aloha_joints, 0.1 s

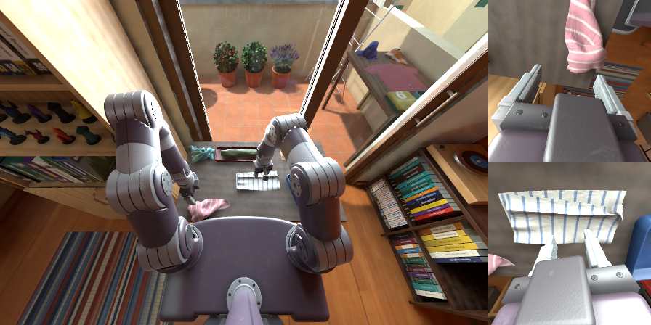R joints -14 47 33 81 0 18 0, 446 -94 86, -1 0 -100, 24 -97 0, 50. L joints 12 33 22 129 -1 -5 -101, 312 240 156, 1 0 -100, -100 0 -1, 94. Torso joints 833. Base. Head 0 57. Camera 12 1 896, 54 0 -84, 0 -100 0
[0.202, 0.574, 0.385, 2.252, -0.022, -0.084, -1.755, 1.00, -0.240, 0.828, 0.577, 1.419, -0.003, 0.322, 0.004, 0.53, 0.833, 0.000, 0.000, 0.000, 0.000, 1.001]

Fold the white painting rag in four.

[0.241, 0.559, 0.387, 2.271, 0.015, -0.088, -1.830, 1.00, -0.260, 0.833, 0.574, 1.413, -0.001, 0.326, 0.162, 0.53, 0.833, 0.000, 0.000, 0.000, -0.002, 1.001]
